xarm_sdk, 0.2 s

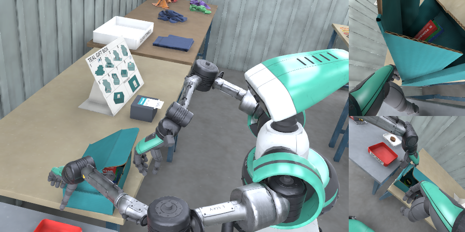R 429 65 973, -19 -2 -98, 98 9 -19, 16, tips 15 31 124, 21 62 126, 4 62 126, -12 63 122, -28 65 110. L 690 143 857, 29 17 -94, -50 87 0, 85, tips 15 3 125, 21 -97 125, 4 -96 126, -12 -98 122, -27 -97 106. Base. Camera 257 920 1683, 12 -86 -50, -97 -20 12
right.set_servo_cartesian([429.3, 65.4, 972.6, -169.2, 0.1, 95.4])
right.set_gripper_position(140)
right.move_thumb(15.1, 31.3, 124.4)
right.move_index(21.2, 62.0, 125.6)
right.move_middle(4.3, 62.3, 125.7)
right.move_ring(-12.2, 62.9, 121.6)
right.move_little(-28.0, 64.8, 109.6)
left.set_servo_cartesian([690.2, 143.5, 856.9, 179.8, 19.7, -150.1])
left.set_gripper_position(753)
left.move_thumb(15.0, 3.2, 124.7)
left.move_index(20.9, -97.2, 125.4)
left.move_middle(4.0, -96.5, 125.5)
left.move_ring(-12.2, -97.6, 121.6)
left.move_little(-27.3, -97.3, 105.8)
base.move(0.0, 0.0, 0.0)

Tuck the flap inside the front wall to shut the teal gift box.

right.set_servo_cartesian([445.1, 67.4, 1001.0, -164.3, -0.3, 95.4])
right.move_thumb(14.6, 31.2, 124.5)
right.move_index(21.1, 61.4, 124.8)
right.move_middle(4.3, 61.5, 124.9)
right.move_ring(-12.2, 63.0, 121.7)
right.move_little(-28.0, 65.2, 109.6)
left.set_servo_cartesian([690.2, 143.5, 856.6, 179.8, 19.8, -150.1])
left.set_gripper_position(752)
left.move_thumb(15.0, 3.1, 124.7)
left.move_index(20.9, -96.2, 125.4)
left.move_middle(4.0, -96.6, 125.5)
left.move_ring(-12.2, -97.8, 121.5)
left.move_little(-27.3, -97.5, 105.8)
base.move(-0.1, 0.1, 0.0)
